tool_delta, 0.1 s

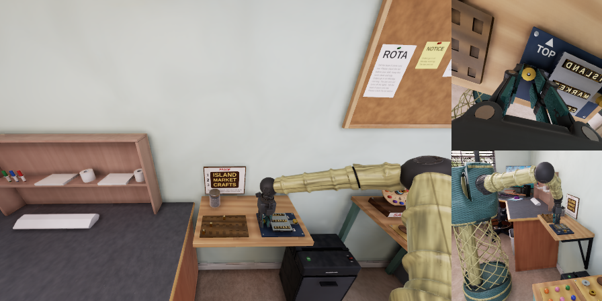R 207 685 585, 0 100 -1, 99 0 11, 25. Base. Camera 728, 0 41 91, 100 0 0

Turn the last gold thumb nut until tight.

R501495499500500547475 B500500500
